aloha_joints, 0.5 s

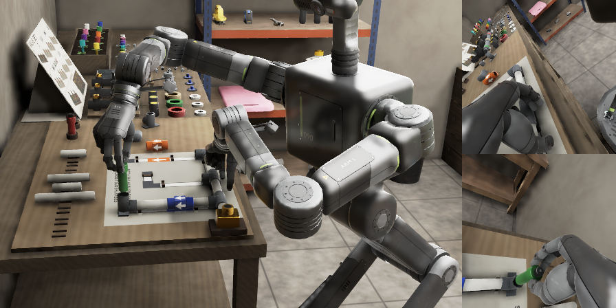R joints 116 50 -102 100 95 -56 15, 543 -173 994, 0 0 -100, 80 60 0, 17, tips 15 30 124, 25 63 125, 6 62 125, -10 43 56, -22 41 51. L joints 79 5 -77 110 86 -70 -15, 261 -149 897, 0 0 -100, 43 90 0, 52, tips 14 -13 124, 24 -80 126, 6 -80 125, -10 -40 66, -22 -39 59. Torso joints 227. Base. Camera 1094 1047 1571, -53 -76 -38, -82 57 2
[1.373, 0.082, -1.336, 1.914, 1.508, -1.230, -0.259, 0.54, 0.014, -0.013, 0.124, 0.024, -0.080, 0.126, 0.006, -0.080, 0.125, -0.010, -0.040, 0.066, -0.022, -0.039, 0.059, 2.027, 0.866, -1.773, 1.741, 1.652, -0.976, 0.257, 0.18, 0.015, 0.030, 0.124, 0.025, 0.063, 0.125, 0.006, 0.062, 0.125, -0.010, 0.043, 0.056, -0.022, 0.041, 0.051, 0.227, 0.000, 0.000, 0.000]

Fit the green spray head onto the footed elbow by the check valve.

[1.373, 0.083, -1.336, 1.914, 1.508, -1.229, -0.260, 0.54, 0.014, -0.013, 0.125, 0.024, -0.081, 0.126, 0.006, -0.080, 0.125, -0.010, -0.041, 0.065, -0.022, -0.039, 0.059, 2.013, 0.890, -1.771, 1.765, 1.633, -0.943, 0.253, 0.03, 0.018, 0.059, 0.112, 0.021, 0.046, 0.119, 0.006, 0.049, 0.119, -0.010, 0.042, 0.056, -0.022, 0.042, 0.051, 0.227, 0.000, 0.000, 0.000]
